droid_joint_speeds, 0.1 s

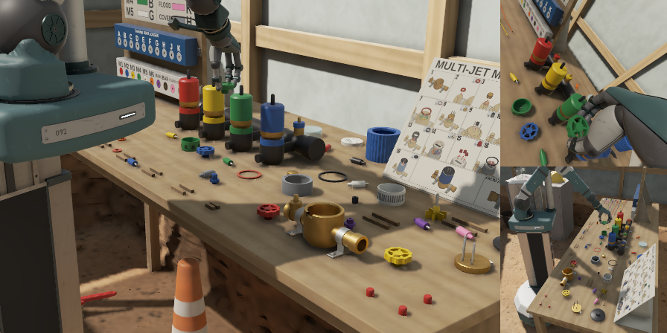R joints -97 35 104 5 0, -32 591 195, 0 -1 -100, -13 99 -1, 38, tips 15 19 124, 24 73 125, 7 72 125. Torso joints 724. Base. Camera 940 -609 504, -57 76 -32, 80 60 1

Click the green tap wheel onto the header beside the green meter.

[0.05, 0.55, -1.23, 0.68, -0.02, 0.76, 0.000, 0.000, 0.000, 0.000, 0.000, 0.000, 0.000, 0.000, 0.000, 0.000, 0.000, 0.000, 0.00]
